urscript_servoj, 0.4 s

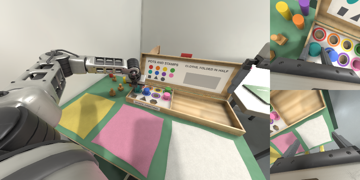R joints 124 27 -102 85 -61 97 -123, 452 -112 249, 0 0 -100, 0 -100 0, 110. L joints 96 62 -102 104 -117 70 70, 529 334 61, 47 18 -87, 35 -94 0, 37. Torso joints 233. Base. Head 36 36. Camera 111 51 401, 65 48 -59, 59 -81 0
servoj([2.1562, 0.4719, -1.7769, 1.4848, -1.0619, 1.6879, -2.1528]) # right
rq_move(0) # right
servoj([1.6752, 1.0778, -1.7850, 1.8238, -2.0460, 1.2254, 1.2161]) # left
rq_move(170) # left
set_torso([0.233])
set_base([0.000, 0.000, 0.0000])
set_head([0.6285, 0.6293])

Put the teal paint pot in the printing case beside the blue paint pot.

servoj([1.6609, 1.0755, -1.7888, 1.8219, -2.0597, 1.2146, 1.2249]) # left
rq_move(181) # left
set_base([0.000, 0.000, -0.0002])
set_head([0.6269, 0.6309])
